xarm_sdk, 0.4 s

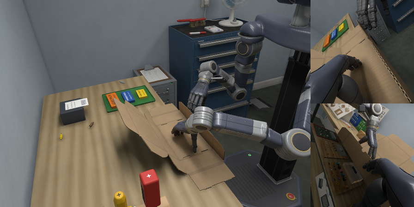R 412 -105 835, 26 24 -94, 67 65 35, 96, tips 15 -12 123, 21 106 124, 4 107 125, -15 106 121, -28 105 102. L 557 54 815, 1 -3 -100, -5 100 -3, 96, tips 16 12 123, 21 -106 124, 3 -108 125, -13 -107 122, -28 -104 102. Base. Camera 895 700 1480, -25 -80 -54, -94 33 -6
right.set_servo_cartesian([411.9, -105.4, 835.5, 159.3, 0.2, 133.9])
right.set_gripper_position(850)
right.move_thumb(15.4, -12.0, 122.8)
right.move_index(20.9, 106.2, 123.7)
right.move_middle(3.7, 106.8, 124.9)
right.move_ring(-14.7, 106.5, 121.3)
right.move_little(-28.0, 104.8, 101.9)
left.set_servo_cartesian([557.2, 53.5, 814.6, -178.4, 0.8, -177.1])
left.set_gripper_position(850)
left.move_thumb(15.7, 12.4, 122.6)
left.move_index(20.9, -106.0, 123.7)
left.move_middle(3.5, -107.7, 124.9)
left.move_ring(-12.5, -106.8, 121.6)
left.move_little(-28.1, -104.4, 102.2)
base.move(0.0, 0.0, 0.0)

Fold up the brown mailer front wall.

right.set_servo_cartesian([382.1, -133.5, 836.5, 161.0, -0.1, 134.3])
right.move_thumb(15.5, -11.9, 122.8)
right.move_index(21.0, 106.6, 123.9)
right.move_middle(3.9, 106.0, 124.7)
right.move_ring(-12.7, 106.5, 121.3)
right.move_little(-28.0, 103.8, 102.9)
left.set_servo_cartesian([554.3, 55.9, 802.1, -180.1, -0.1, -177.8])
left.set_gripper_position(789)
left.move_thumb(13.7, 6.2, 123.5)
left.move_index(20.9, -106.3, 124.2)
left.move_middle(7.3, -101.7, 126.9)
left.move_ring(-12.5, -106.9, 121.5)
base.move(0.1, 0.0, 0.0)
